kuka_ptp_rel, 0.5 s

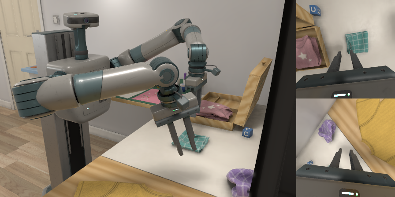R joints 109 42 -96 84 -74 81 -90, 715 -244 140, 19 24 -95, -72 -63 -30, 32. L joints 123 20 -116 93 -60 79 62, 611 91 116, 0 3 -100, 0 -100 -3, 36. Torso joints 465. Base. Camera 980 -897 549, -49 80 -33, 85 52 -1

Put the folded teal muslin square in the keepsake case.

R: PTP_REL {A1 -0.71, A2 2.33, A3 0.65, A4 -1.15, A5 -0.28, A6 -2.76, A7 4.06}
L: PTP_REL {A1 -3.08, A2 -8.66, A3 -0.74, A4 -5.25, A5 -0.11, A6 -1.74, A7 2.89}
SET_torso({t1 0.9})
